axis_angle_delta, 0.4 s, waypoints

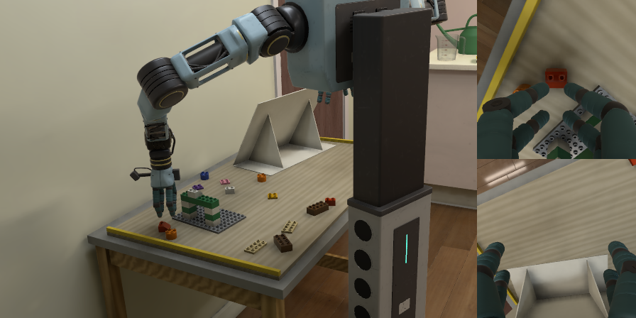R 352 -297 1048, 0 0 -100, 0 100 0, 112, tips 19 -66 131, 19 66 131, -19 66 131, -19 -66 131. L 375 397 836, 0 0 -100, 79 -61 0, 15, tips 19 16 131, 19 -16 131, -19 -16 131, -19 15 131. Base. Camera -916 1060 1465, 77 -55 -32, -60 -79 -7

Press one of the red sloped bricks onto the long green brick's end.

right position: 0.0 0.0 0.0; rotation: 0.98 0.18 0.07 0.1
left position: 0.1 0.1 -1.5; rotation: -0.23 -0.97 0.02 0.7; gripper: 1.5; thumb: 0.0 0.1 0.0; index: 0.0 0.0 0.0; middle: 0.0 0.0 0.0; ring: 0.0 0.0 0.0
base: 0.0 0.0 0.0
